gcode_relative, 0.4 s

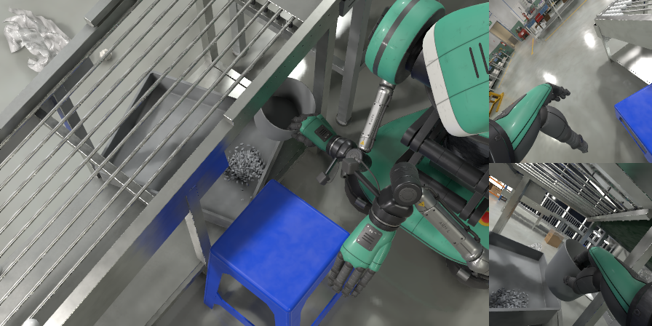R 265 -398 283, -1 -64 -77, -11 -77 63, 0, tips 16 42 124, 21 57 125, 5 51 125, -12 49 121, -27 52 109. L 596 -9 674, 0 0 -100, -100 0 0, 96, tips 15 12 123, 21 -106 124, 4 -106 125, -13 -107 122, -28 -104 102. Camera 1033 158 1972, -32 -32 -89, -64 77 -4

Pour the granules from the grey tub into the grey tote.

T1 G91 G1 X46.7 Y36.1 Z68.8 A8.1 B-9.0 C1.8 S0.0
